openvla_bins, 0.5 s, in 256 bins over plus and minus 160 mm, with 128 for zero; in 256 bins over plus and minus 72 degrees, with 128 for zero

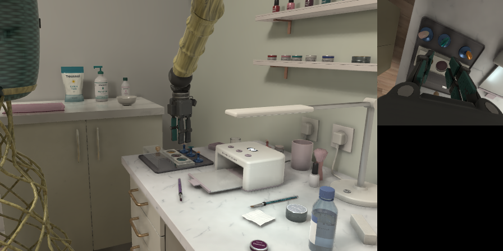R -29 44 1222, 0 97 24, 54 20 -82, 38. Camera 394, 1 -98 -22

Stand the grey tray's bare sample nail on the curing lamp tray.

123 119 172 126 189 144 70
